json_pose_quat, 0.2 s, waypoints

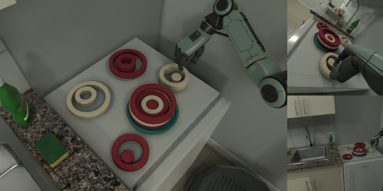R 572 -155 934, 1 2 -100, 48 88 2, 14, tips 19 33 149, 20 79 151, 8 52 89, -13 48 80. Base. Camera 358 485 1614, 32 -49 -81, -81 -59 3
{"arm": {"position": [0.572, -0.155, 0.934], "rotation": [0.002, 0.247, 0.969, 0.010], "gripper": 0.014, "thumb": [0.019, 0.033, 0.149], "index": [0.020, 0.079, 0.151], "middle": [0.008, 0.052, 0.089], "ring": [-0.013, 0.048, 0.080]}, "base": [0.000, 0.000, 0.000]}

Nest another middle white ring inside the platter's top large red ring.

{"arm": {"position": [0.574, -0.164, 0.927], "rotation": [-0.001, 0.238, 0.971, 0.004], "gripper": 0.013, "index": [0.020, 0.079, 0.150], "middle": [0.008, 0.052, 0.090], "ring": [-0.013, 0.049, 0.079]}}
